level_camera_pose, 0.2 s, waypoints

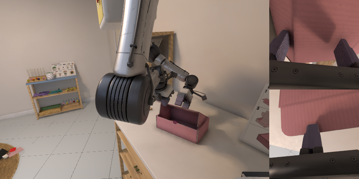R 133 290 655, 32 88 34, 72 0 -69, 0. L 250 384 779, -49 70 -51, -49 -71 -51, 94. Base. Camera 1293, -2 31 95, 100 7 0
R533572414532588534572500431000 L563596445451570449451429449094 B500500500

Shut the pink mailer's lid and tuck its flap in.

R533581413539582541572500431000 L562596445451570448452429449094
